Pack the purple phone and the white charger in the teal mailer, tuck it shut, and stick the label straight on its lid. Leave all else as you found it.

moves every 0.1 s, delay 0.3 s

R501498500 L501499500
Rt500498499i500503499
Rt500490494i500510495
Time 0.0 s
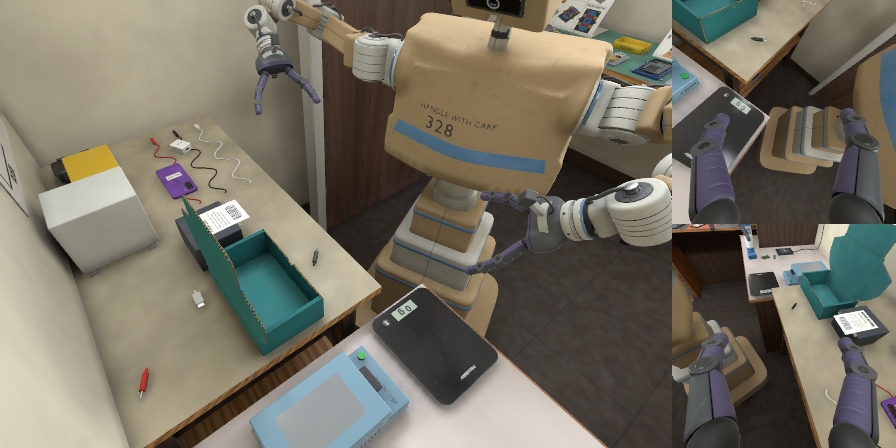C544 R468610462532552421407500462126t500426646i500574647e490592551 L565621365443567548529462588126t500575646i500426647e660558352

R502499501t500481487i500520488
Rt500477483i500524484
Rt500482486i500520486
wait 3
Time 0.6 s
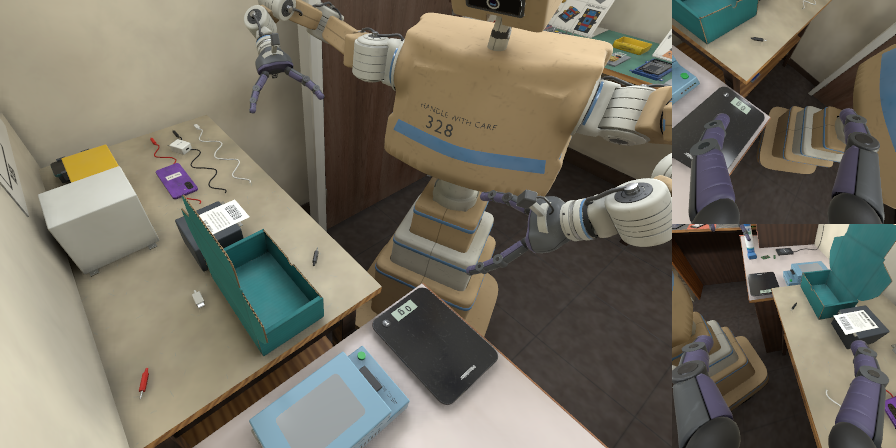C544 R468610462532552421407501462126t500408635i500590637e490592551 L565621365443567548529462588126t500575646i500426647e660558352

hold
R501497500 L502497501
R501493500e501490501 L502493501e502500498
R501487501e503481502 L501487501e502497497
R502481501e503476502 L501481500e502492497
R502476501e502475502 L502476500e501488498
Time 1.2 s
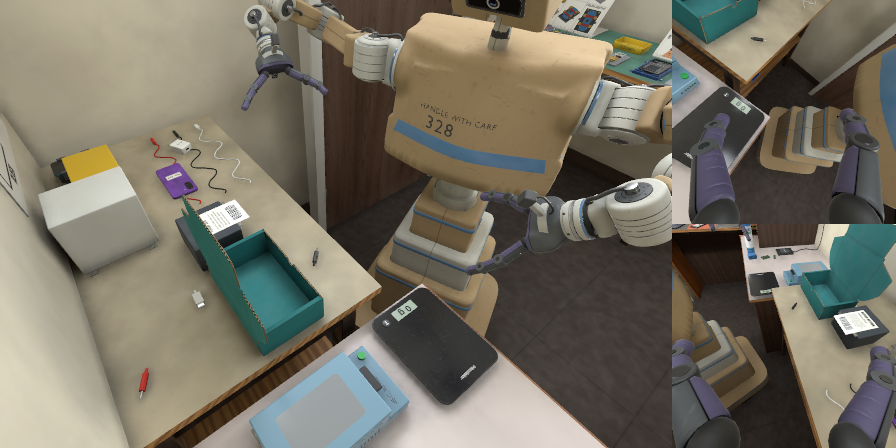C544 R468610462532552421407500462126t500398627i500602629e490592551 L565621365443567548529462588126t500575646i500426647e660558352

R502473500e501474501 L502474500e501486499
R501474500e500476501 L501475500e501485499
R501480500e500479501 L501480501e500486499
R501482501e500480501 L501482501e500486499
R501480501e500479501 L501480500e500485499
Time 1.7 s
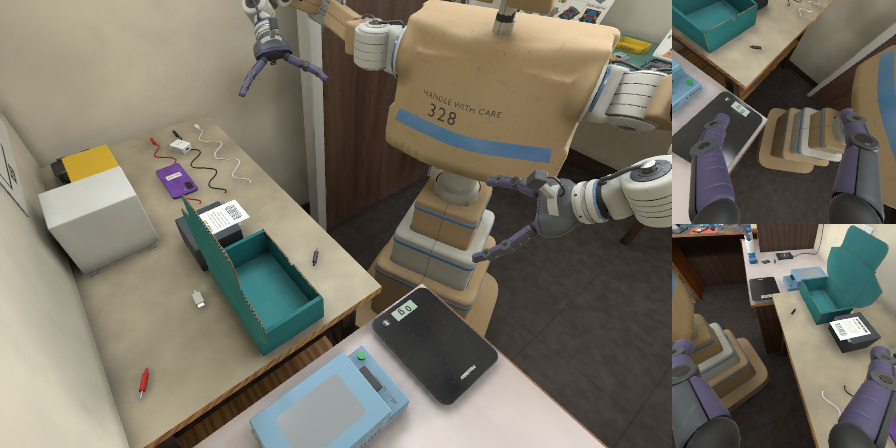C544 R468600462532552421407500462126t500398627i500602629e491580552 L565611365443567548529462588126t500575646i500426647e662554351

R501479501e500479501 L501479500e500484499
R502479500e500479501 L502480500e500484499
R502478500e500478501 L501479501e500483499
R501478500e500477501 L501479501e500483499
R501480501e500479501 L501480501e499484499
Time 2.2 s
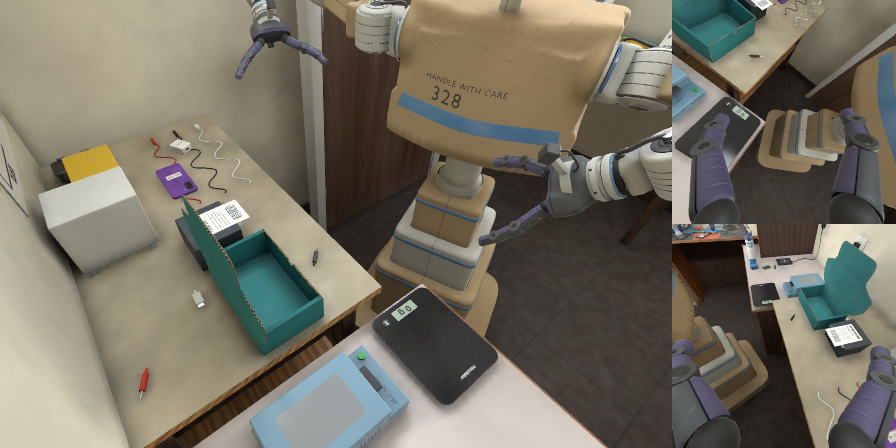C544 R468590462532552421407501462126t500398627i500602629e492569553 L565601365443567548529462588126t500575646i500426647e662546351

R501480501e500479501 L502480500e500484499
R502479500e500478501 L502479500e500483499
R502478500e500477501 L501479500e499483499
R502478500e500477501 L501479500e499484499
R501478501e500478500 L501478501e499484499
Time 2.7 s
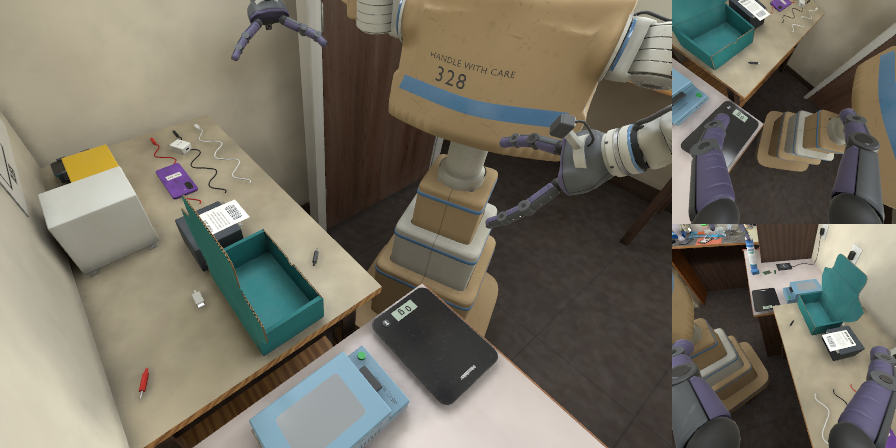C544 R468580462532552421407500462126t500398627i500602629e492557553 L565590365443567548529462588126t500575646i500426647e662537351

R501478501e500478500 L502479501e500484499
R501479501e500478500 L502479500e499484499
R502480500e500477500 L501480500e499486498
R502481500e501476501 L501481500e499486498
R501485500e501478501 L501486501e499489498
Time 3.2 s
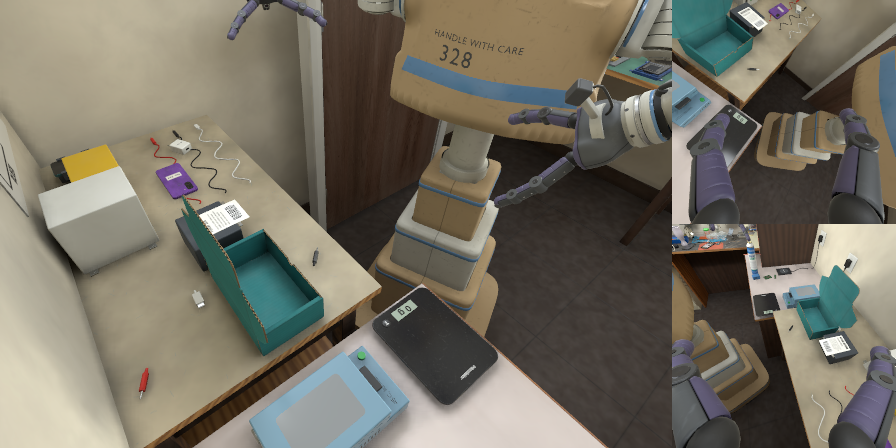C544 R468569462532552421407500462126t500398627i500602629e492545554 L565580365443567548529462588126t500575646i500426647e662529350

R501492501e501486500 L502492501e499496498
Le499502498
hold
R502498500
hold
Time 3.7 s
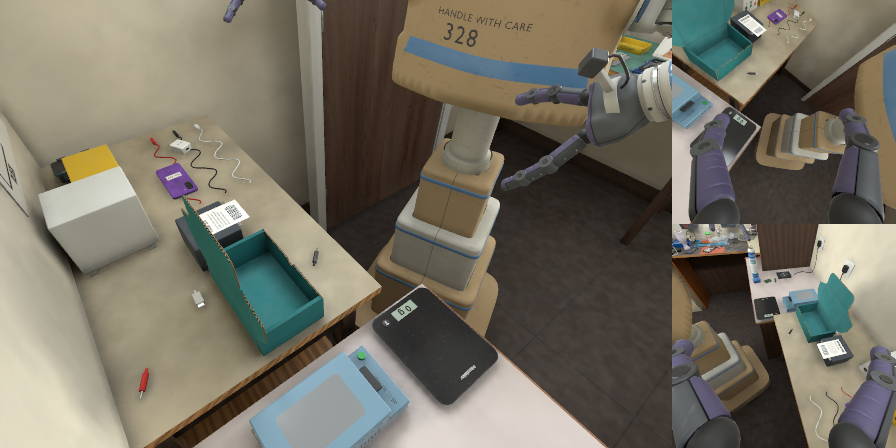C544 R468561462532552421407501462126t500398627i500602629e493535554 L565572365443567548529462588126t500575646i500426647e661523349

hold
B503496498
B510485494
L499499500 B518473490
B521467488
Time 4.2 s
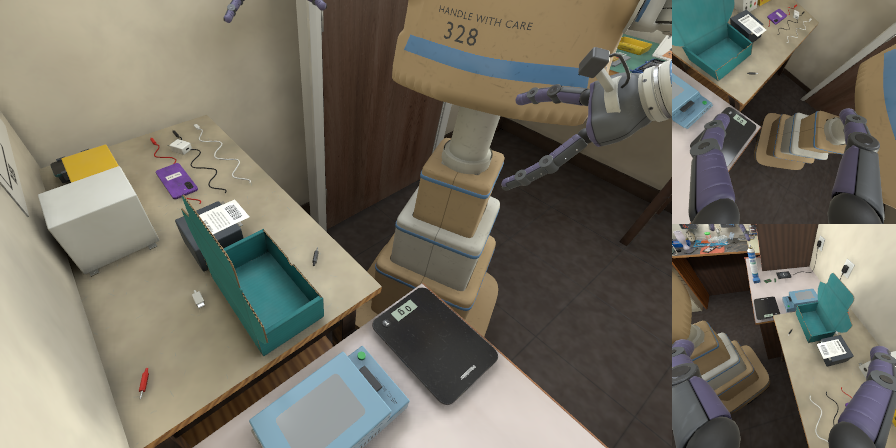C544 R468561462532552421407500462126t500398627i500602629e493535554 L565572365443567548529462588126t500575646i500426647e661524349

B519471489
B512482493
hold
hold
hold
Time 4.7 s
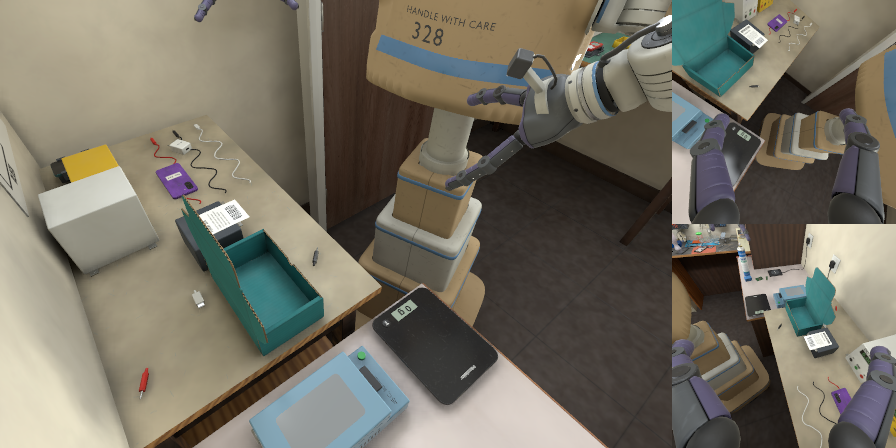C544 R451562465530551420406501466126t500398627i500602629e482534556 L544573365445567550532462587126t500575646i500426647e643524346

hold
hold
hold
hold
hold
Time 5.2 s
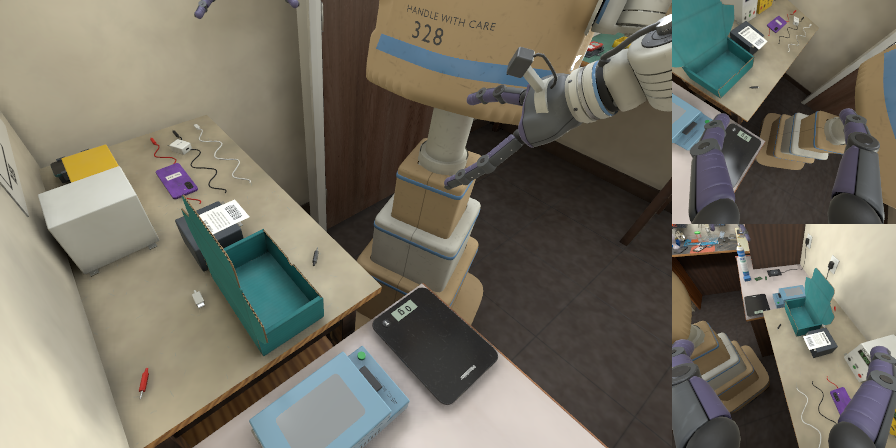C544 R452561466529552420406500466126t500398627i500602629e480535557 L545572365445567550532462587126t500575646i500426647e640524346

hold
hold
R493498495501500503500t500507506i500492505 L499501500503496498500t500493500i500507500
R484496488502501507500t500503502i500497503 L498504500508491495500t500488500i500512500
R471494476503502512500t500510507i500484511 L496508500515484492500t500489500i500512500
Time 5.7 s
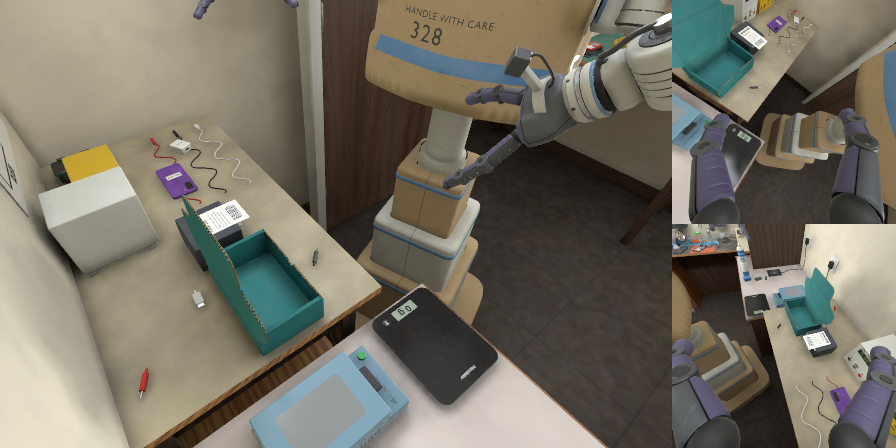C544 R452561466529552420406500466126t500398627i500602629e480535557 L545572365445567550532462587126t500575646i500426647e641524346

R461493467504502516500t500507505i500495502 L494511499521477489500t500491500i500511500
R459492460503502517500t500505504i500498500 L492513499526473487500t500493500i500511500
R460492457500503516500t500502502i500499499 L492514499529471485500i500511500
R462492453498504515500t500501501 L492515499533469484500t500495500i500511500
R463492450496505514500 L492515499536468484500t500494500i500511500
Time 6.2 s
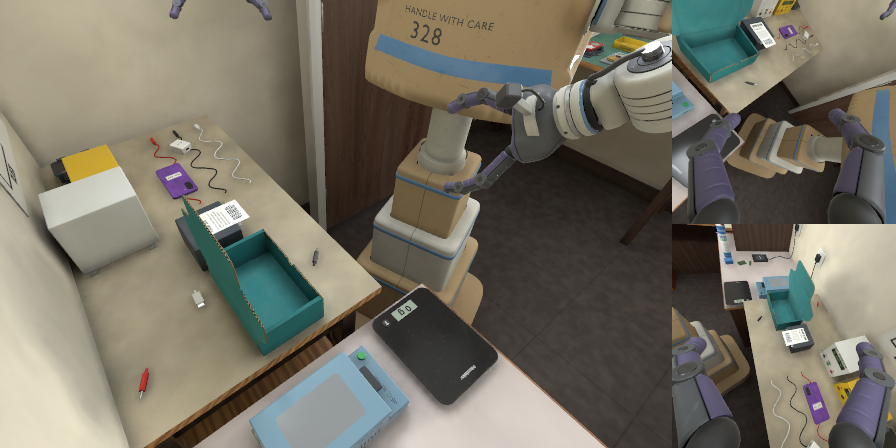C544 R438560454518560422407485467126t500408634i500590637e469531551 L542576365440562550503439579103t500560646i500441647e641529345

R464495447494506511500i500499501 L492514498538467484500t500492500i500511500
R463499447492508509500 L492514498540468484500t500492500i500510500
R462505451490512505500 L493513497540470485500t500492500i500505500
R461513457490516502500 L494512497541471485500t500492500i500504500e507524504
R459523468491519498500 L495512496542473486500t500492500e507522505
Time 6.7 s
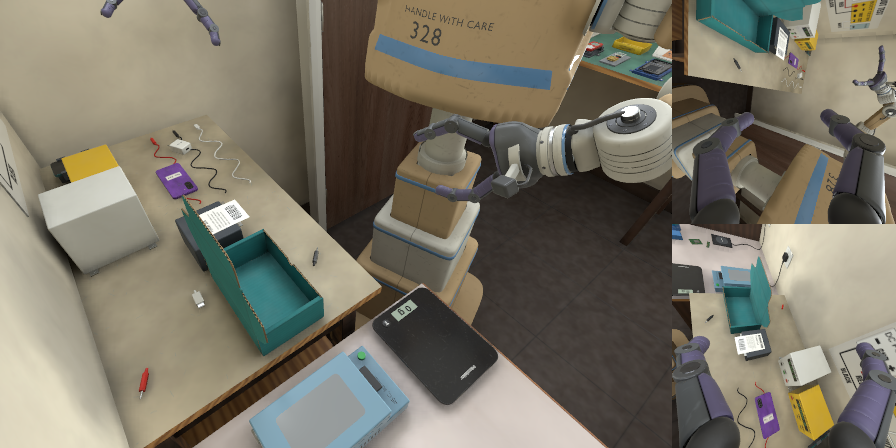C544 R418558428500557418410464475126t500409635i500590636e449534532 L536584363427549548452414515076t500550646i500458647e643543344

R457534478492522495500 L495512496543473487500t500504500
R462541492494522493500 L496511495541475488500t500494499i500515497
R467546504496522491500 L497511494541476488500t500496500i500501500
R472550515498522490500 L497511493542476489500t500487498i500514497
R475556522500522489500 L497512493545475490500t500499500i500493501
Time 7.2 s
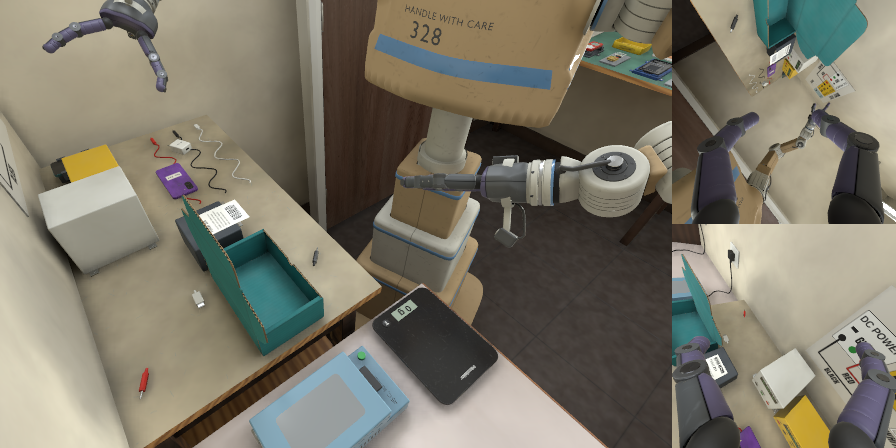C544 R396570409476546414406465507126t500409635i500590636e441542519 L532591361415534539448449432064t500543647i500463647e647555346

R481557527502520489500 L498513492547476491500t500501500
R486555530503518489500 L499513491546477492500
R493545527503514491500 L500511492538481494500e504514507
R497534522503511493500 L501508494529485495500
R499529520503509494500e502515500 L502507495525487496500
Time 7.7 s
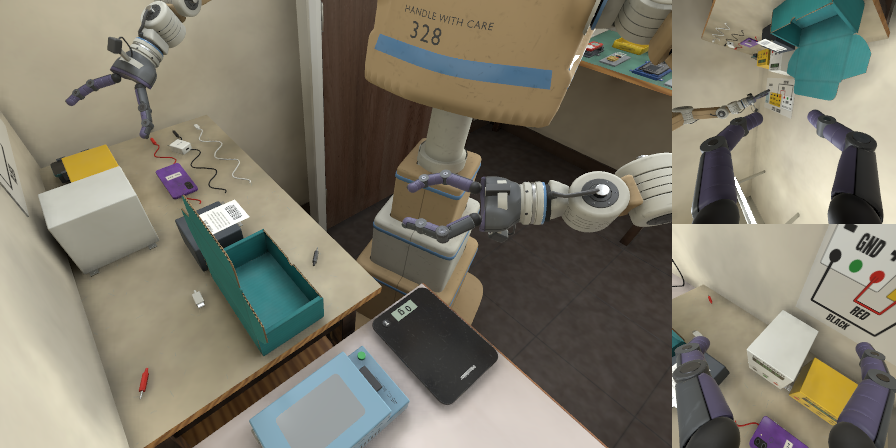C544 R382599418457553427410483541126t500409635i500590636e440548517 L530598356406524523483527405055t500537646i500465646e651567351

R500530521503509493500e504522501 L502507495526487497500
R503540530505511492500e507527504 L502510493533484497500
R505545535506513491500e510529506 L502513491539481497500
R509550540506514489500e512531506 L504516490544478497500
R512550543507514488500e514531506 L505517489547476498500
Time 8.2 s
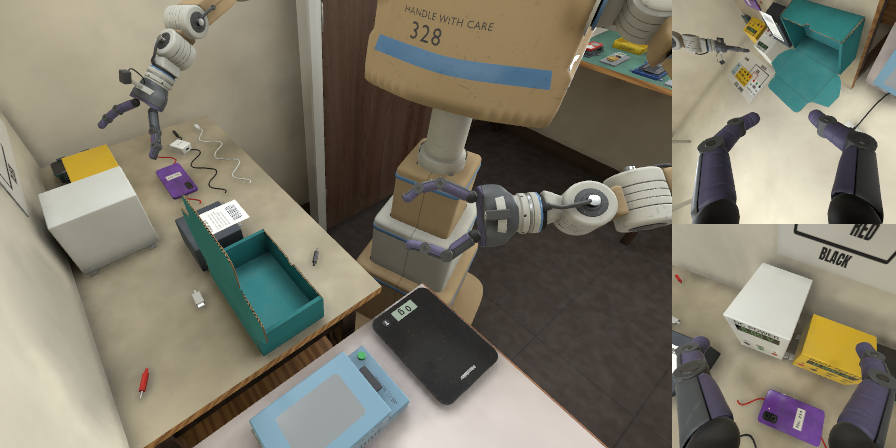C544 R380618430452563439418493557126t500409635i500590636e442554518 L530602352403521509510573433057t500537646i500463647e653573354

R515548543507513489500e517532507 L506517489547475499500
R517543539507511491500e519534505 L506519489547474500500
R514532530505509493500e517529502 L507520489547474501500
R510521520504506495500e513522499 L509520489547473502500
R505510510502503497500e507515497 L510521489546472503500
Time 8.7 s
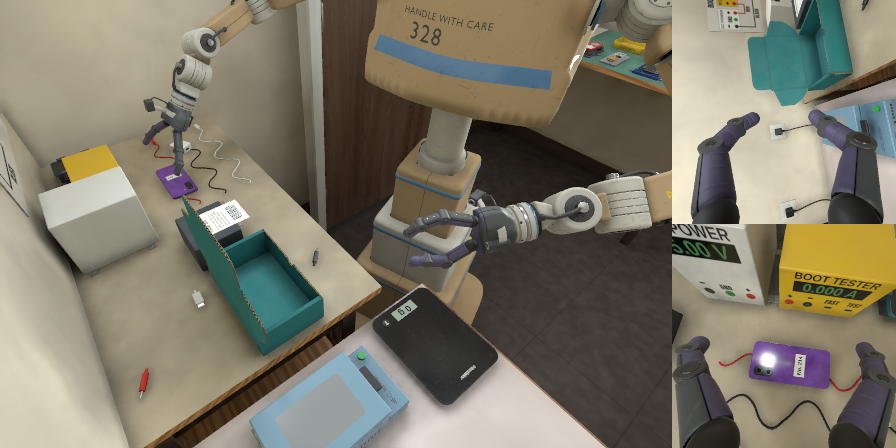C544 R384645452454578459433499574126t500409635i500590636e448569523 L532612346404525488523596514057t500537646i500463647e654581360

Re504509497 L511521490544470504500
L512521491541471504500
R501497500 L512519493537472504500
L512519494535473504500
L511517494530475504500
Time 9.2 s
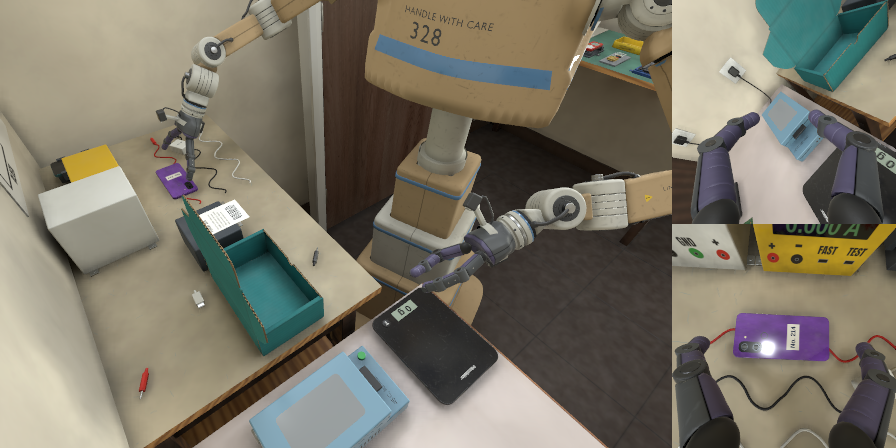C544 R387653460456583465438500579126t500409635i500590636e454579524 L536624340414538466490553584057t500537646i500463647e654589366

L509512496522481503500
L506507498514488502500
L503503499507494501500
L502500499
hold
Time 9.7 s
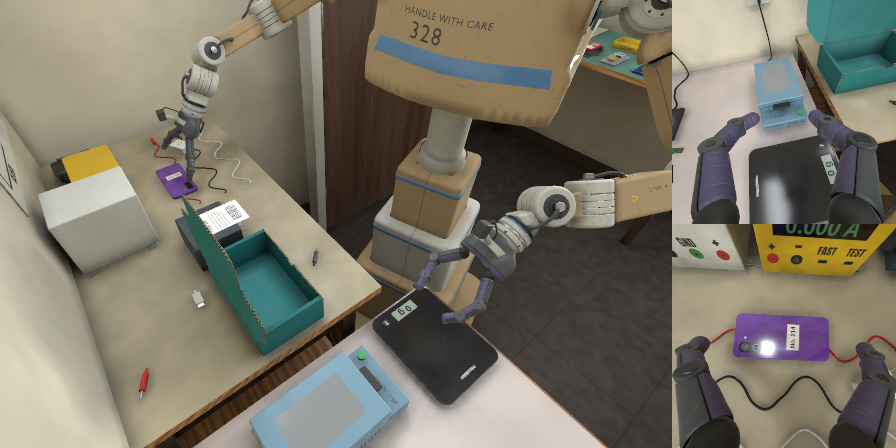C544 R387653460456583466438500579126t500409635i500590636e455579523 L542633337426552457451503587057t500537646i500463647e652594370

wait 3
R502497500 L502498501
R503496501
L502498501
hold
hold
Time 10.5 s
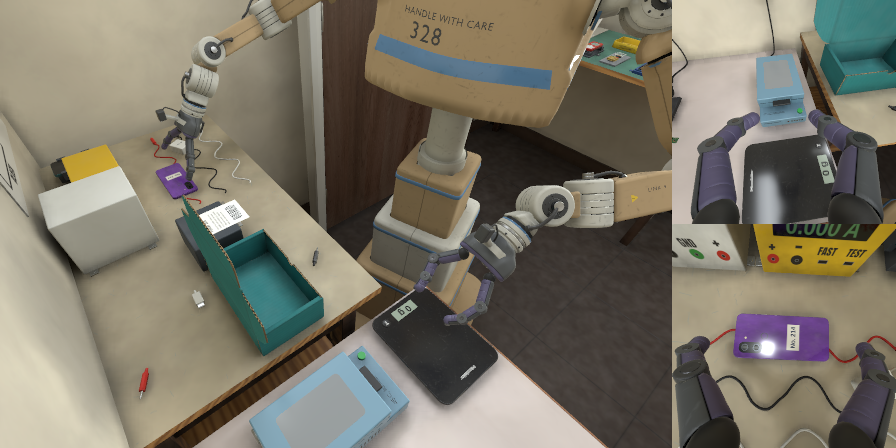C544 R387653460456583466438500579126t500409635i500590636e455579523 L542633337427553456449500586057t500537646i500463647e652594371

R501498500
R500501500501500499500
R499506499502500497500
R497513497504501495500e495512478
R495519496506501493500e494516468
R496521495505501493500e493515464
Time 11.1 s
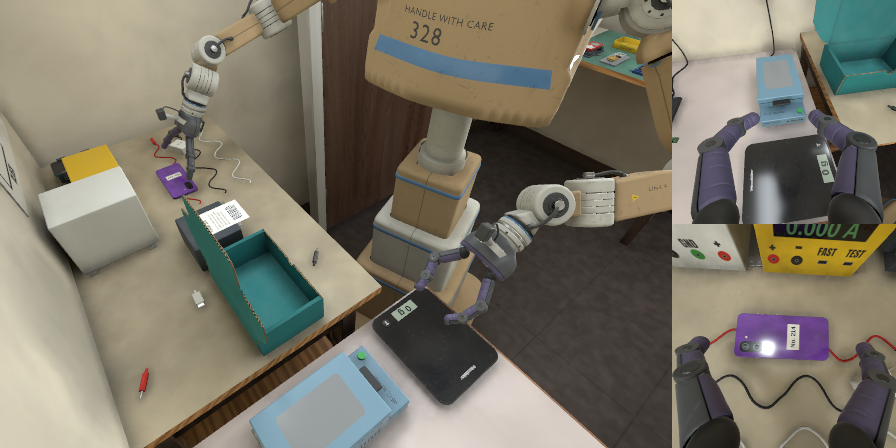C544 R387653460456583466438500579126t500409635i500590636e454579523 L542633337427553456448500586057t500537646i500463647e652594371

R498518495504500494500e495510470
R500513497
R500508499
hold
R501500501
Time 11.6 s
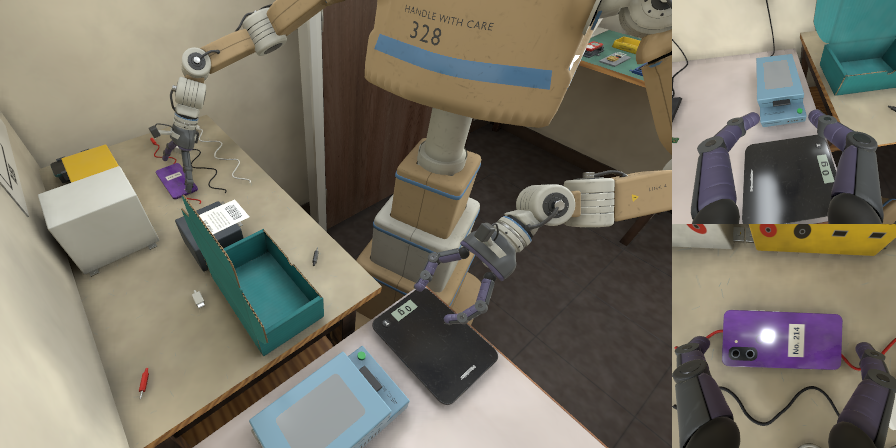C544 R385663458466590473439500579126t500409635i500590636e452585509 L542633337427553456448500586057t500537646i500463647e652594371

hold
hold
Rt500504503i500495503
hold
Rt500504503i500495503
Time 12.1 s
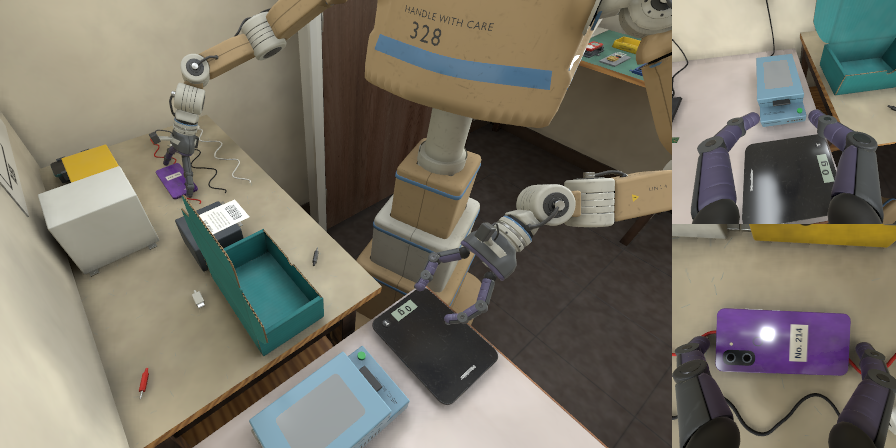C544 R385666457466590474439500579126t500409635i500590636e452586507 L542633337427553456448500586057t500537646i500463647e652594371

Rt500504503i500497503
hold
R501498500t500504503i500496503
Rt500505503i500494504
Rt500505503i500493504
Rt500501500i500493504
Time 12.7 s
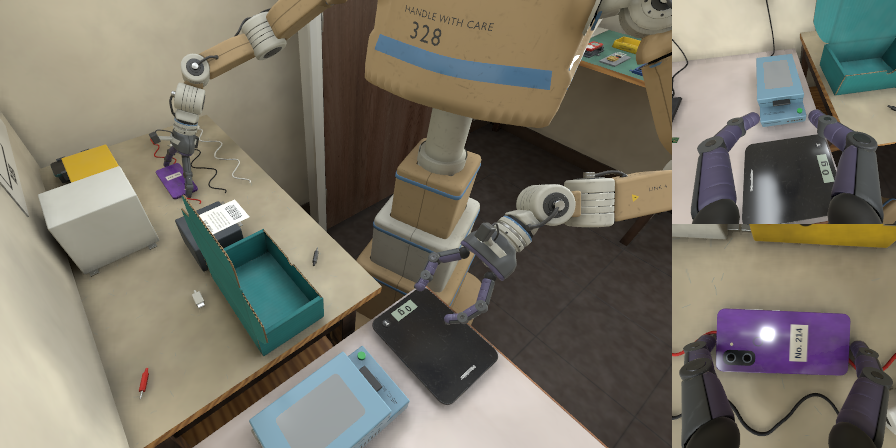C544 R385666457466590474439500579126t500415639i500585640e452586507 L542633337427553456449500586057t500537646i500463647e652594371

Rt500501500i500496502
Rt500513506i500477508
Rt500528510i500456510
R501500500500500499500t500539510i500439507
Ri500441507
R502501500t500538509i500441507
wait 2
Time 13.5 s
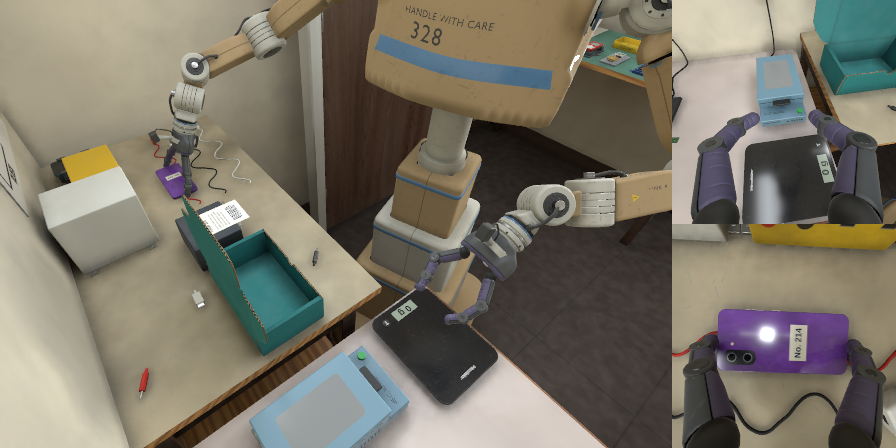C544 R385665457466590474439500579126t500418642i500580643e452586507 L542633337427553456449500586057t500537646i500463647e652594371

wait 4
R502500501
R502497501
R502491501
R503481499499499501500
R507471496498498502500e503497512
R511465492497496503500e508503513
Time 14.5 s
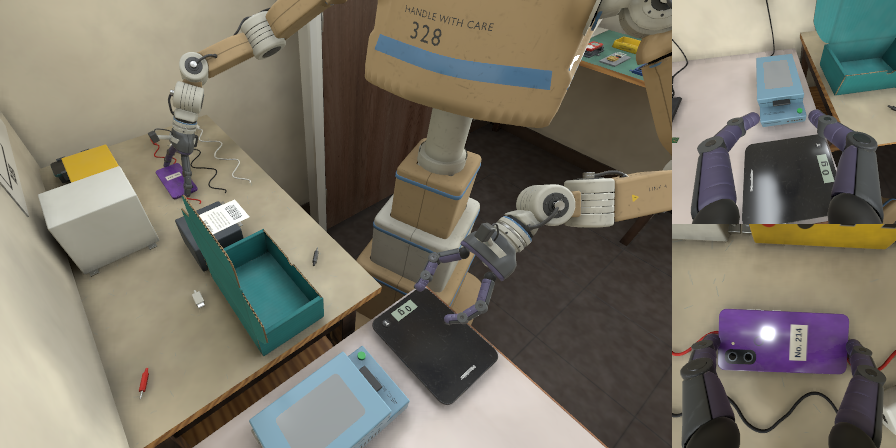C544 R385665457467591474439500579126t500419642i500580643e451585507 L542633337427553456449500586057t500537646i500463647e652594371

R514463490496494504500e510506512
R518466486495494504500
R524471480495494504500e513510506
R531479475495494504500e516517500
R536486470495494504500e517519497
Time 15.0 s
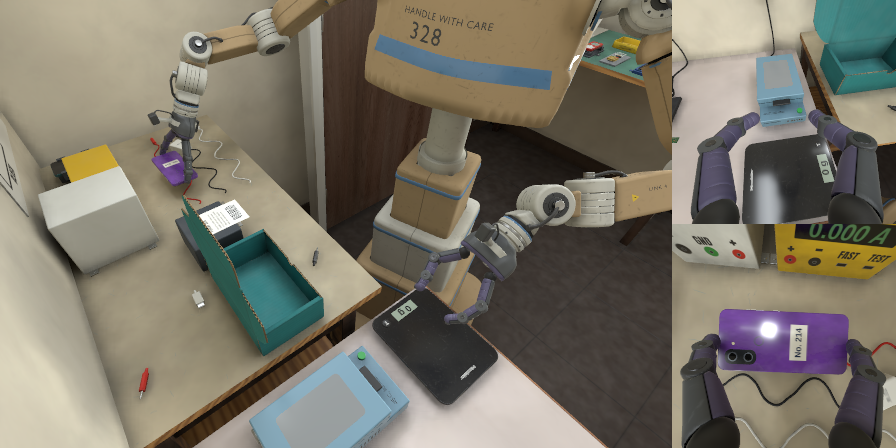C544 R390650454464588468434501575126t500419642i500580643e454586513 L542633337427553456449500586057t500537646i500463647e652594371

R538491467496495504500
R540493465496495503500
R542493464496495503500e521523484
R541493465496494503500e523524482
R541493466496495503500e521519485
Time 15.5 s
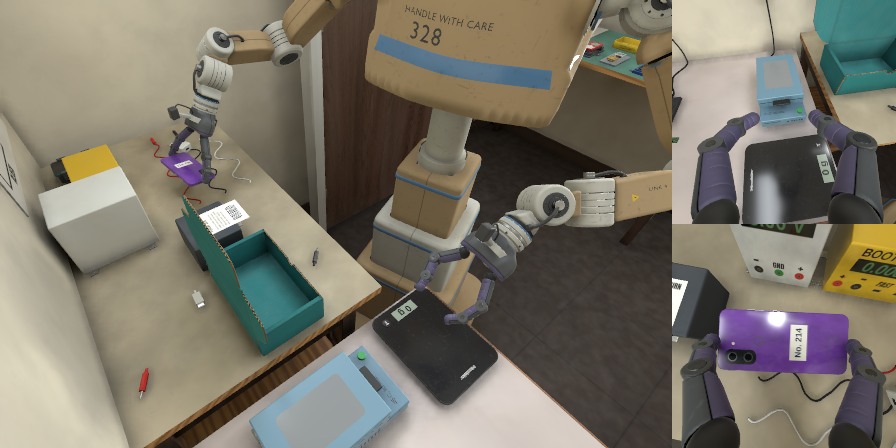C544 R407642439462582457427502568126t500419642i500580643e462593515 L542633337427553456448500586057t500537646i500463647e652594371

R542493465496495503500e519516487
R543493463495494504500e520515487
R543493462495494504500e521514488
R541493464496495504500e519511491
R540492466496495503500e513507494
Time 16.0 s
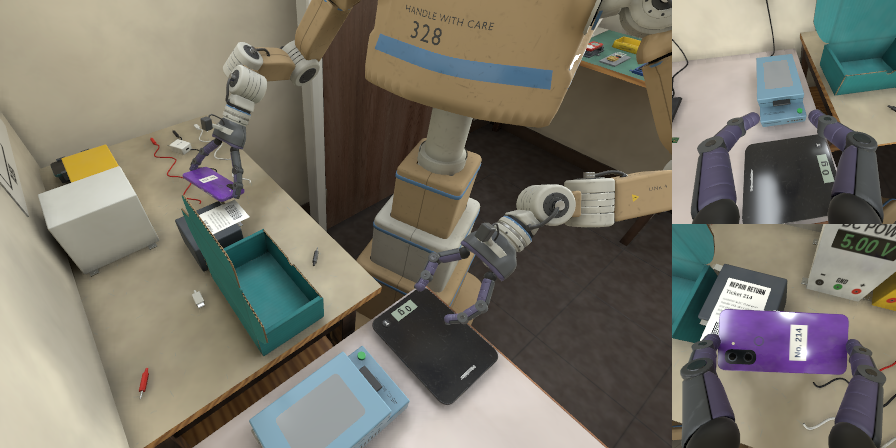C544 R429639421462576448421502561126t500419642i500580643e473604508 L542633337427553456448500586057t500537646i500463647e652594371

R540493466495495503500e502502496
R542492464495495504500e488497494
R541493466495495504500e478493486
R538494469496495503500e475492476
R531496475496496503500e481493472
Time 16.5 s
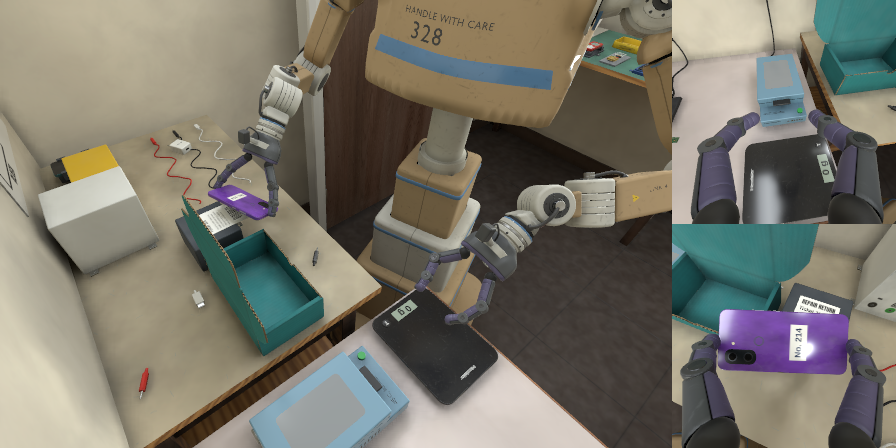C544 R450636402463570439416501554126t500419642i500580643e481608503 L542633337427553456448500586057t500537646i500463647e652594371

R522496482497497503500e489496476
R514497490e496499484
hold
hold
hold
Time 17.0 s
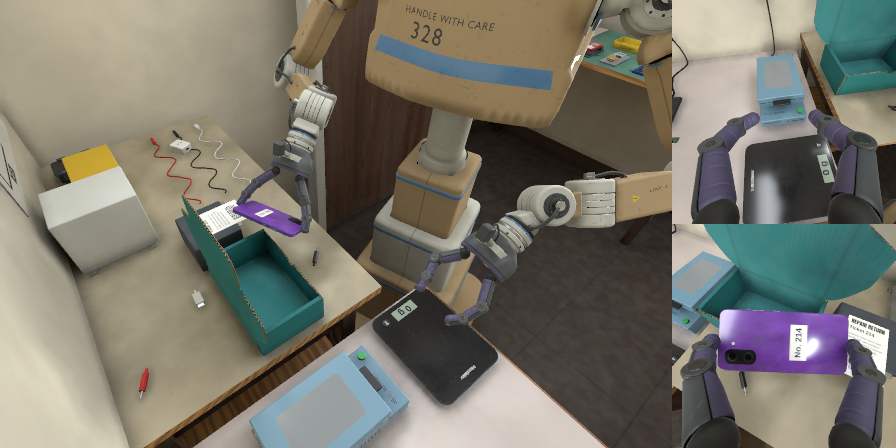C544 R467634388464565433412499547126t500419642i500580643e471605492 L542633337427553456448500586057t500537646i500463647e652594371

R501498501
R501498500
R500500493500501500500
R498502483501503499500
R496504470502505498500
R494507461502507498500
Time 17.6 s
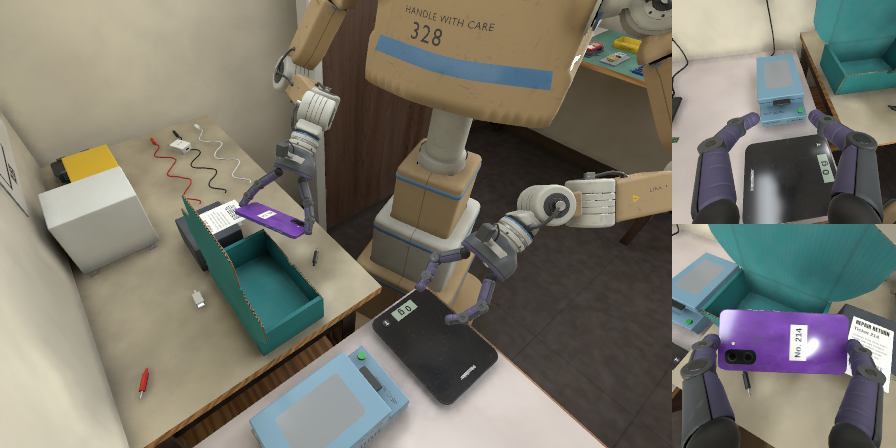C544 R467634387464565433412500547126t500419642i500580643e471605489 L542633337427553456448500586057t500537646i500463647e652594371

R492510456503507497500
R491513458504507497500
R492519468505505496500
R493525481506503495500e516494472
R494530491508501493500e513495479
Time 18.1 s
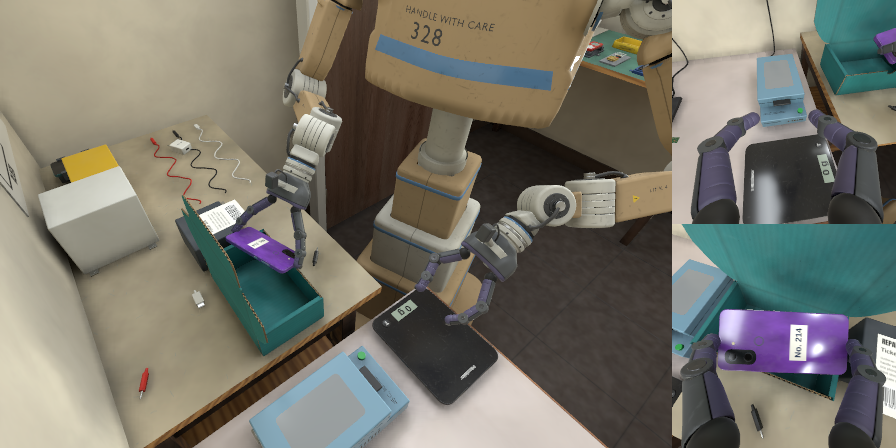C544 R464639368459569440417500556126t500419642i500580643e479607472 L542633337427553456448500586057t500537646i500463647e652594371

R495533496508500493500
R497531499508500493500
R498527499508500493500
R499520500507500494500
R500515501505500495500
